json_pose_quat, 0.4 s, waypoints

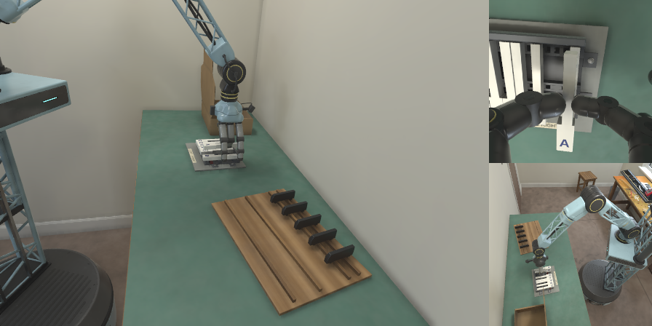R 664 399 91, -2 7 -100, 50 -87 -7, 5, tips 0 -17 159, 30 95 176, 0 11 160, -30 94 176. Base. Camera 879 -593 555, -12 87 -47, 98 18 10
{"arm": {"position": [0.664, 0.399, 0.091], "rotation": [0.034, -0.966, -0.257, 0.002], "gripper": 0.005, "thumb": [0.000, -0.017, 0.159], "index": [0.030, 0.095, 0.176], "middle": [0.000, 0.011, 0.160], "ring": [-0.030, 0.094, 0.176]}, "base": [0.000, 0.000, 0.000]}

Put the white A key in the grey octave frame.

{"arm": {"position": [0.650, 0.420, 0.069], "rotation": [0.039, -0.967, -0.252, 0.004], "gripper": 0.000, "thumb": [0.000, -0.009, 0.154], "middle": [0.000, -0.001, 0.153]}}
